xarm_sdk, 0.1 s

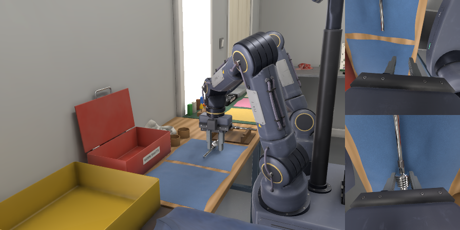R 396 -126 27, 0 0 -100, 100 2 0, 37. L 320 71 113, 0 0 -100, -100 0 0, 34. Camera -61 1112 560, 45 -85 -28, -89 -46 -4
right.set_servo_cartesian([396.4, -125.7, 27.4, -179.9, 0.0, 91.0])
right.set_gripper_position(284)
left.set_servo_cartesian([320.4, 70.8, 112.7, -179.9, 0.0, -89.7])
left.set_gripper_position(263)

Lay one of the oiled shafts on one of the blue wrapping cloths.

right.set_servo_cartesian([396.3, -125.8, 24.8, -179.9, 0.0, 91.0])
right.set_gripper_position(0)
left.set_servo_cartesian([319.3, 70.8, 112.1, -179.9, 0.0, -89.7])
left.set_gripper_position(239)
